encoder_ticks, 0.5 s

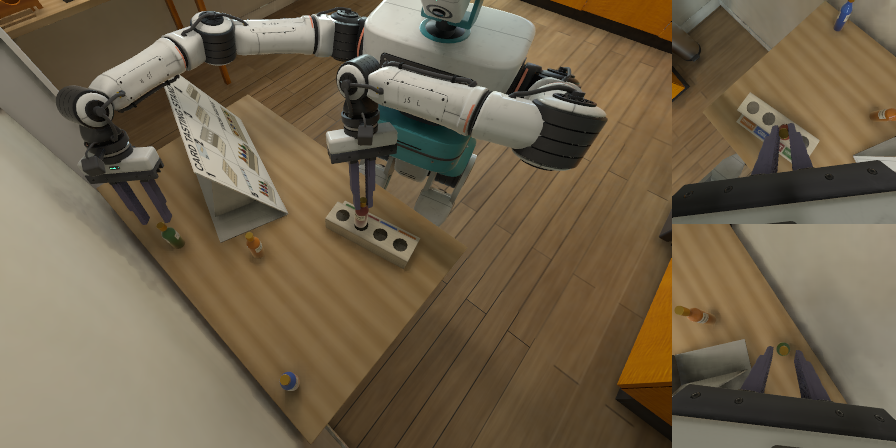R joints 105 43 -104 45 -72 83 -34, 636 -412 123, 21 14 -97, 58 -82 0, 40. L joints 115 2 -94 100 101 -98 137, 385 -9 151, 25 22 -94, 66 -75 0, 17. Torso joints 244. Base. Camera 744 135 718, -43 -26 -87, -50 87 -1
3237,2536,870,2565,1229,2989,1665,40,3362,2073,983,3187,3201,934,3601,17,244,0,0,2048

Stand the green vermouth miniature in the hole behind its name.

3202,2531,872,2560,1230,2957,1664,0,3354,2075,960,3204,3190,958,3612,0,243,0,0,2048
